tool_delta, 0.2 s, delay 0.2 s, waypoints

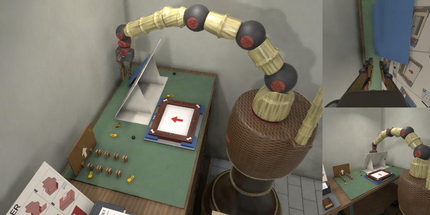R -229 930 1243, -8 100 3, 96 8 -26, 20. Base. Camera 1035, -2 69 72, 100 3 0

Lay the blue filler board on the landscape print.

R535504410499500500500
